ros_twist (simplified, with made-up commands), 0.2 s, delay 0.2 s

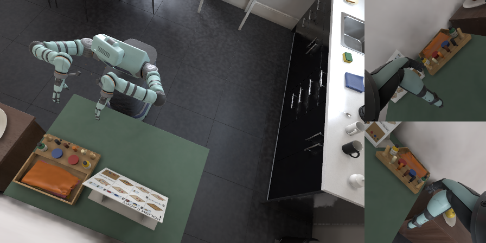R 589 -128 1021, 7 0 -100, 100 0 7, 81, tips 13 -11 103, 18 89 104, 4 90 105. L 589 110 1021, 8 0 -100, -100 0 -8, 81, tips 13 10 103, 18 -89 104, 3 -90 105. Base. Camera 1053 530 2214, -45 2 -89, -34 92 19

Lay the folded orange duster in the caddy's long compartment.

finished: true
